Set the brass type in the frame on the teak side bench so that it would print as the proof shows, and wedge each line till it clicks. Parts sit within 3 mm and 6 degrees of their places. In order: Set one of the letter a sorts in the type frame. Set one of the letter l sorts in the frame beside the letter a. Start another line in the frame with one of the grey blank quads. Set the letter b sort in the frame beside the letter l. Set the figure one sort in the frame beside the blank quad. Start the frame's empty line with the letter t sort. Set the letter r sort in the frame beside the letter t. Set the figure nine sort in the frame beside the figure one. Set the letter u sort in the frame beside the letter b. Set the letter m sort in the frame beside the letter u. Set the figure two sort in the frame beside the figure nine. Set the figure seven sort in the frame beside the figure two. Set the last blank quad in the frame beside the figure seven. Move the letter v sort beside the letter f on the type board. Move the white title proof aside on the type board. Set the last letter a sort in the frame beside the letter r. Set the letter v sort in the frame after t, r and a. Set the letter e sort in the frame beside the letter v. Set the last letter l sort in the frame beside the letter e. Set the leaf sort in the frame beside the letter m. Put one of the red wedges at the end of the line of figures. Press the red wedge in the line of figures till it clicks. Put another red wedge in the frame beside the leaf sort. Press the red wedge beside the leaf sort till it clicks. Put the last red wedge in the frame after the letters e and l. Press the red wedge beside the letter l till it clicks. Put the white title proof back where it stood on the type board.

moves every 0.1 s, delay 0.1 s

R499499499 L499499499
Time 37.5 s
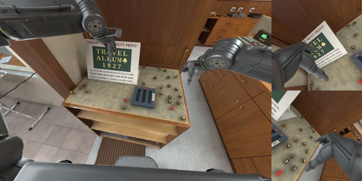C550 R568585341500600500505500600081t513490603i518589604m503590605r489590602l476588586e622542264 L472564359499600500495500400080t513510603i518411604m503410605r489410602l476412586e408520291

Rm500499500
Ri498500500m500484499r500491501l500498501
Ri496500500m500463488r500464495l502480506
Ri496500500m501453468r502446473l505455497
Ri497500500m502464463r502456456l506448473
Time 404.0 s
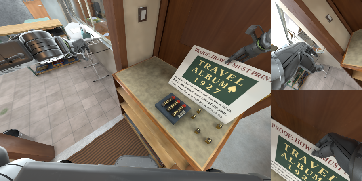C550 R627573358464592516573517566000t513533605i518547606m504545606r489543602l476546592e624543260 L442561355502588547495547412018t512483604i512439606m506464563r492466556l483467550e379541267

R481487485t507540471i498474485m501488493r502493497
R474484480t506538472i498474485r502492496l502498499
R469483476501500499500t506538473i497473485l502498499
R467483474
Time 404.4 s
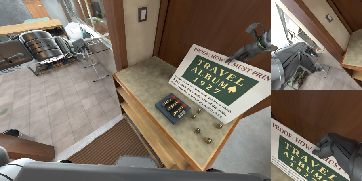C550 R621569354464592516573517566000t513536603i517545606m501543604r489541602l477541591e625543255 L442561355502588547495547412018t512483604i512439606m506464563r492466556l483467550e379541266

R469483475
R473483479e502495490
R480481484500499500500e500491494
R487479490e498487498
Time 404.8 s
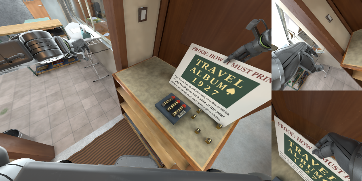C550 R611565347465592517573515566000t514535604i518545606m501542604r489540602l478540591e627542251 L442561355502588547495547412018t512483604i512439606m506464563r492466556l483467550e380541267

R493474494e496484501
R497471497e495483503
R498473498e495485504
R499478498e495485503
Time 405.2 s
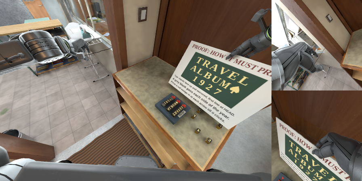C550 R609557345465592517573515567000t514535604i518545606m502542604r489539602l478540591e625537251 L442561355502588547495547412018t512483604i512439606m506464563r492466556l483467550e380541267

R499486498t504538472i497473484m503491495r501496498
R500492498
hold
hold
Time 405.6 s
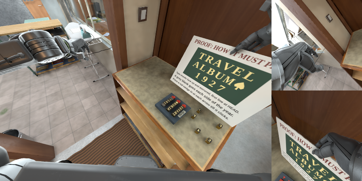C550 R609553345465592517573516567000t514535604i518545606m501542604r489539602l478540591e625535252 L442561355502588547495547412018t512483604i512439606m506464563r492466556l483467550e380541267

hold
hold
B505504500
B513510500
